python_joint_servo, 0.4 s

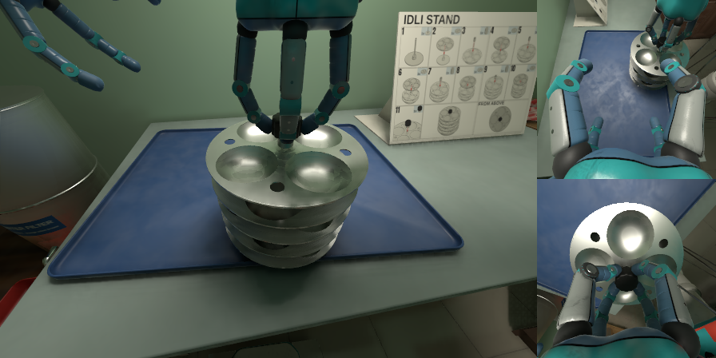R joints 82 31 -69 115 87 -94 -70, 334 -47 176, 0 -1 -100, -98 18 -1, 25, tips 0 -18 122, 18 0 122, 0 20 122, -20 0 123. L joints 74 69 -72 108 -47 46 -101, 438 130 242, -2 -78 -62, -72 -42 55, 114, tips 0 64 123, 63 0 123, 0 -64 123, -64 0 123. Torso joints 487. Base. Head -6 42. Camera 159 -9 257, 74 -8 -67, -10 -99 0
right.servo_j([1.439, 0.543, -1.205, 2.007, 1.527, -1.647, -1.224])
right.gripper.move(0.025)
right.move_thumb(0.000, -0.018, 0.122)
right.move_index(0.018, 0.000, 0.122)
right.move_middle(0.000, 0.020, 0.122)
right.move_ring(-0.020, 0.000, 0.123)
left.servo_j([1.291, 1.212, -1.254, 1.888, -0.826, 0.810, -1.763])
left.gripper.move(0.114)
left.move_thumb(0.000, 0.064, 0.123)
left.move_index(0.063, 0.000, 0.123)
left.move_middle(0.000, -0.064, 0.123)
left.move_ring(-0.064, 0.000, 0.123)
torso.move(0.487)
base.move(0.000, 0.000, 0.000)
head.move(-0.104, 0.734)

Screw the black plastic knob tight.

right.servo_j([1.411, 0.530, -1.195, 2.003, 1.503, -1.661, -0.323])
right.gripper.move(0.010)
right.move_thumb(0.000, 0.000, 0.111)
right.move_index(-0.011, 0.000, 0.103)
right.move_middle(0.000, -0.010, 0.104)
right.move_ring(0.012, 0.000, 0.102)
left.servo_j([1.290, 1.211, -1.254, 1.885, -0.824, 0.813, -1.765])
left.gripper.move(0.113)
left.move_thumb(0.000, 0.064, 0.124)
left.move_index(0.064, 0.000, 0.123)
left.move_middle(0.000, -0.063, 0.123)
